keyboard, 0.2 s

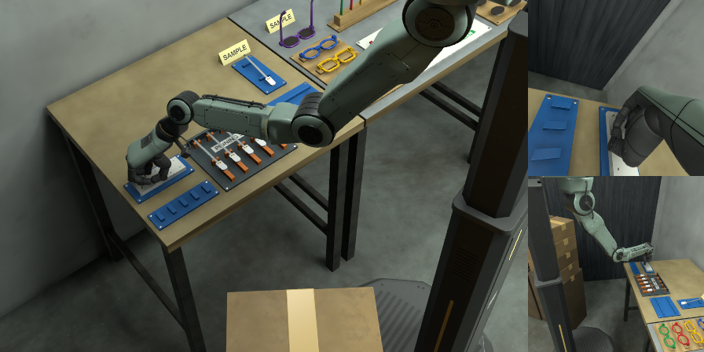R -360 1311 1137, 0 100 0, -99 0 -15, 0, tips 22 47 128, 25 63 130, 8 52 87, -13 49 77. Base. Camera 1324, -3 75 66, 100 5 0

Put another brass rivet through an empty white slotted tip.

> d1 r1 index -1 0 1 middle 0 0 -2 ring 0 1 -1
